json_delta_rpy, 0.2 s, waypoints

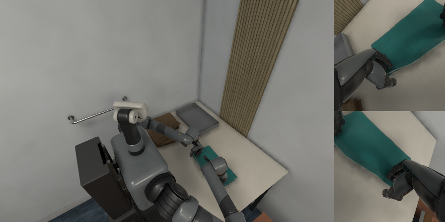R 417 -134 51, -43 1 -90, 90 -3 -43, 34, tips 17 21 123, 26 72 124, 6 73 124, -15 72 121. L 434 85 51, -43 1 -90, -90 3 43, 35, tips 17 -21 124, 26 -72 125, 6 -72 125, -15 -72 121. Base. Camera -6 -427 1034, 34 69 -64, 86 -50 -8

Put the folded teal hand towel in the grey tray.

{"right": {"position": {"x": -12.5, "y": 0.3, "z": 2.7}, "rotation": {"roll": 0.0, "pitch": -1.5, "yaw": 0.0}, "grip": 0.35, "thumb": {"thumb_x": 0.1, "thumb_y": 0.2, "thumb_z": -0.2}, "index": {"index_x": 0.1, "index_y": -0.1, "index_z": 0.0}, "middle": {"middle_x": 0.0, "middle_y": -0.1, "middle_z": 0.0}, "ring": {"ring_x": 0.2, "ring_y": -0.2, "ring_z": -0.1}}, "left": {"position": {"x": -12.5, "y": 0.3, "z": 3.7}, "rotation": {"roll": 0.0, "pitch": -1.5, "yaw": 0.0}, "thumb": {"thumb_x": 0.0, "thumb_y": -0.1, "thumb_z": 0.0}, "index": {"index_x": -0.4, "index_y": 0.2, "index_z": 0.0}, "middle": {"middle_x": 0.0, "middle_y": 0.0, "middle_z": 0.2}, "ring": {"ring_x": -0.1, "ring_y": 0.6, "ring_z": -0.1}}}
